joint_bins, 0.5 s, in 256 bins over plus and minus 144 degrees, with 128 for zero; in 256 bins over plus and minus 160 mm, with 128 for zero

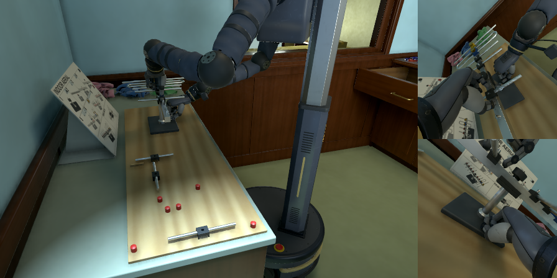R joints 16 -3 -55 67 -12 -23 28, 474 166 791, 26 24 -93, 71 60 36, 0, tips 34 67 99, 20 42 63, 5 40 64, -10 37 58, -22 37 54. L joints 8 53 -20 111 68 -60 -26, 447 260 941, 0 0 -100, -63 78 0, 19, tips 15 -23 124, 15 -71 125, 6 -43 74, -10 -41 66, -22 -39 59. Torso joints 825. Base. Camera -166 1140 1298, 37 -80 -46, -91 -42 -1

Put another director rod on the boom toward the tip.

128 128 128 128 128 128 128 0 128 128 128 128 128 128 128 128 128 128 128 128 128 128 128 121 133 133 136 124 130 139 52 128 129 128 128 128 128 128 128 128 128 128 128 128 128 128 128 128 128 128
